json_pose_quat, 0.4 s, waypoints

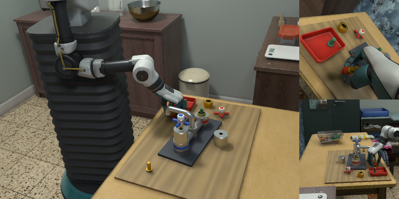R 412 -250 30, -1 -1 -100, 100 10 -1, 19, tips 15 29 124, 23 62 125, 6 63 125, -10 42 56, -22 42 51. Base. Camera 512 -1253 682, -16 85 -50, 99 15 -7
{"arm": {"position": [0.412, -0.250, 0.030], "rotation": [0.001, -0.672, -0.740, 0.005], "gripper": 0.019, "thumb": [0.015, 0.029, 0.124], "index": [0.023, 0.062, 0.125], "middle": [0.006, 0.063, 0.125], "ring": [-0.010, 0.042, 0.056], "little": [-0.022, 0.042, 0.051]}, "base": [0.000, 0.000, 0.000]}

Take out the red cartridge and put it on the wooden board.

{"arm": {"position": [0.412, -0.251, 0.032], "rotation": [0.002, -0.672, -0.740, 0.005], "gripper": 0.029, "thumb": [0.015, 0.023, 0.124], "index": [0.024, 0.068, 0.126], "middle": [0.006, 0.069, 0.125], "little": [-0.021, 0.041, 0.051]}}
